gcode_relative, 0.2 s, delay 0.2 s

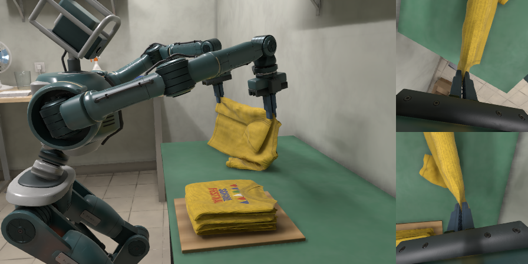R 638 -117 990, 17 6 -98, 93 31 18, 4. L 530 207 988, 17 6 -98, -94 -29 -18, 4. Base. Camera 322 -1084 1200, 9 96 -26, 100 -9 -2

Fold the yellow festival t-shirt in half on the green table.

T1 G91 G1 X6.9 Y2.1 Z-7.7 A0.0 B0.0 C0.0 S0.0
T2 G91 G1 X7.2 Y2.1 Z-8.5 A0.0 B0.0 C0.0 S0.7
